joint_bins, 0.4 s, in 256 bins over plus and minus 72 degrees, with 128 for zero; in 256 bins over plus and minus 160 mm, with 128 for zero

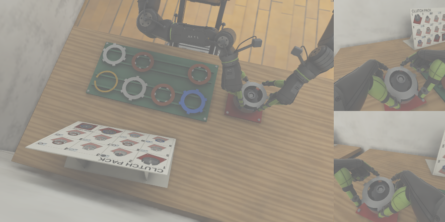R joints 71 -10 -76 79 31 -68 100, 486 270 85, 0 58 -81, 100 0 0, 65, tips 14 -7 124, 13 103 124, 6 44 66, -10 41 59, -21 41 54. L joints 71 82 -75 101 108 -41 19, 490 339 86, 0 -56 -83, -100 0 -1, 67, tips 11 10 123, 14 -101 125, 6 -44 67, -10 -41 59, -21 -41 53. Torso joints 378. Base. Camera 873 87 881, -29 -11 -95, -25 97 -3

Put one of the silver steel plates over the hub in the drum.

128 128 127 127 128 129 127 135 128 128 128 128 128 128 128 128 128 128 128 128 128 128 128 127 128 128 127 129 129 127 138 128 128 128 128 128 128 128 128 128 128 128 128 128 128 128 129 128 128 128
